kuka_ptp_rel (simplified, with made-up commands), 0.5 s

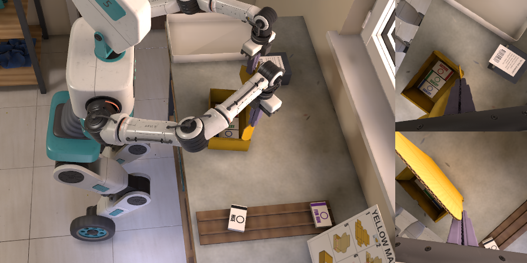R joints 111 23 -93 61 106 -105 2, 553 -174 199, -3 0 -100, 62 -79 -2, 2. L joints 110 2 -93 40 -74 105 -6, 570 61 198, -3 1 -100, 72 69 -2, 2. Torso joints 210. Base. Camera 203 -1147 1613, 9 55 -83, 100 -5 7

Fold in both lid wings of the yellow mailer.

R: PTP_REL {A1 3.30, A2 3.37, A3 -3.03, A4 14.61, A5 -1.50, A6 9.15, A7 50.08}
R: GRIP(0.2)
L: PTP_REL {A1 2.96, A2 9.36, A3 -2.56, A4 22.08, A5 -0.47, A6 -10.36, A7 51.83}
L: GRIP(0.5)
